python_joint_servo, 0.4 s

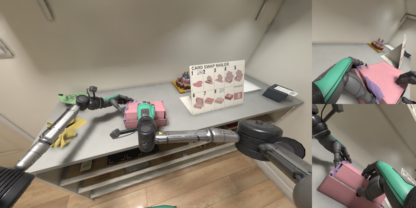R joints 68 27 -88 116 -11 -88 88, 520 14 105, 57 0 -82, 82 0 57, 36, tips 15 22 124, 21 73 126, 4 74 126, -12 72 122, -27 69 109. L joints 48 31 -33 68 100 -56 4, 612 100 80, -23 -83 -50, -97 26 2, 96, tips 16 13 122, 21 -106 124, 4 -104 125, -13 -107 122, -28 -104 102. Torso joints 233. Base. Head -6 33. Camera 148 -9 492, 75 -8 -66, -10 -99 1
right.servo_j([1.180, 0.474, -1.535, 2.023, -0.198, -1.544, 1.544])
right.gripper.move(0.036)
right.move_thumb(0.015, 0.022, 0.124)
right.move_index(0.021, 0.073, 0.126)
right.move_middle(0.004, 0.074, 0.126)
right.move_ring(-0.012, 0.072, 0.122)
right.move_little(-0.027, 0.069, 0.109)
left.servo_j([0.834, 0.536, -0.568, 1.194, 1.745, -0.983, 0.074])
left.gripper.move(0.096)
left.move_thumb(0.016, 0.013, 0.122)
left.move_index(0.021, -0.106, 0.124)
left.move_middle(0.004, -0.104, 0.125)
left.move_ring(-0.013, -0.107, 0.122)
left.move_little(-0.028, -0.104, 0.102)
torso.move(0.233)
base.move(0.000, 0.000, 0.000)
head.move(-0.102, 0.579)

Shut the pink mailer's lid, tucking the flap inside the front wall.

right.servo_j([1.201, 0.473, -1.445, 2.033, 0.034, -1.554, 1.456])
right.gripper.move(0.040)
right.move_thumb(0.015, 0.019, 0.124)
right.move_index(0.021, 0.074, 0.125)
right.move_middle(0.003, 0.075, 0.125)
right.move_ring(-0.012, 0.075, 0.122)
right.move_little(-0.027, 0.077, 0.109)
left.servo_j([0.825, 0.535, -0.564, 1.197, 1.747, -0.977, 0.055])
left.gripper.move(0.085)
left.move_thumb(0.013, 0.008, 0.123)
left.move_index(0.020, -0.105, 0.124)
left.move_middle(0.004, -0.096, 0.127)
head.move(-0.099, 0.579)
